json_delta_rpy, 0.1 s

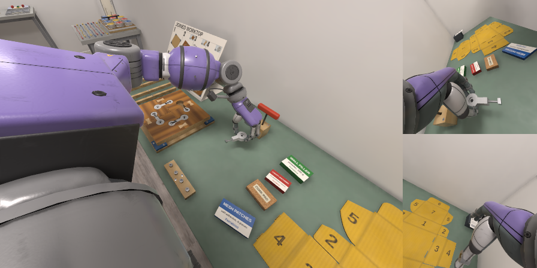R 277 -417 400, 0 0 -100, 99 -17 0, 96, tips 15 -12 123, 21 106 124, 4 106 125, -13 107 122. L 454 264 81, 0 0 -100, -25 97 0, 29, tips 15 -22 125, 24 -66 126, 7 -66 126, -10 -42 56. Base. Head 53 49. Camera 114 62 506, 39 52 -76, 80 -60 0

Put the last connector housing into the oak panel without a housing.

{"left": {"position": {"x": -4.0, "y": 24.9, "z": 0.1}, "rotation": {"roll": 0.1, "pitch": -0.1, "yaw": 7.2}, "grip": 0.14, "thumb": {"thumb_x": -0.1, "thumb_y": -1.0, "thumb_z": -1.0}, "index": {"index_x": -0.1, "index_y": 0.1, "index_z": -0.9}, "ring": {"ring_x": 0.0, "ring_y": -1.2, "ring_z": -1.1}}}
